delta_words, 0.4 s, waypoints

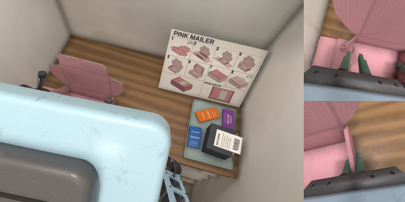R -141 894 368, 14 84 53, 97 0 -25, 10. L -355 831 420, 13 87 47, 96 0 -26, 24. Base. Camera 915, 6 90 44, 100 -6 0

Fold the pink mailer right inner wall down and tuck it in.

R right 2 down 18 away 2 tipaway 2 tipright 1 open 15 L up 1 away 3 tipaway 0 B500500500
